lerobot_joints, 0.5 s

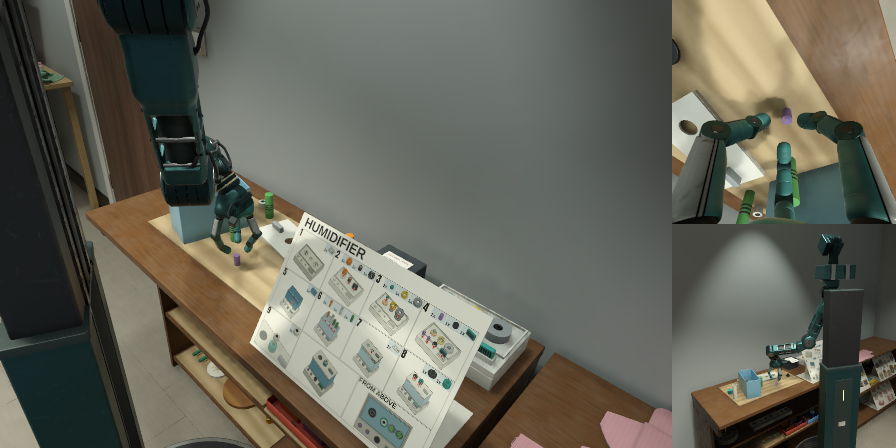R joints -77 16 69 -36 -104 -63, 220 327 72, 1 0 -100, -73 68 -1, 38, tips 0 -27 153, 23 13 153, -23 14 153. Torso joints 826. Base. Camera 45 -673 752, 34 78 -52, 93 -37 5
{"j1.pos": -77.1, "j2.pos": 16.0, "j3.pos": 68.6, "j4.pos": -35.7, "j5.pos": -104.3, "j6.pos": -62.9, "grip.pos": 25, "thumb_x.pos": 0.0, "thumb_y.pos": -27.2, "thumb_z.pos": 152.6, "index_x.pos": 23.3, "index_y.pos": 13.5, "index_z.pos": 152.7, "middle_x.pos": -23.5, "middle_y.pos": 13.5, "middle_z.pos": 152.5, "t1.pos": 825.5, "forward.pos": 0.0, "left.pos": 0.0, "turn_left.pos": 0.0}

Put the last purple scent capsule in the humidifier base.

{"j1.pos": -77.5, "j2.pos": 16.8, "j3.pos": 64.5, "j4.pos": -34.7, "j5.pos": -101.8, "j6.pos": -60.7, "grip.pos": 25, "thumb_x.pos": 0.0, "thumb_y.pos": -26.7, "thumb_z.pos": 152.6, "index_x.pos": 23.9, "index_y.pos": 13.1, "index_z.pos": 152.8, "middle_x.pos": -23.4, "middle_y.pos": 13.5, "middle_z.pos": 152.5, "t1.pos": 825.5, "forward.pos": 0.0, "left.pos": 0.0, "turn_left.pos": 0.0}
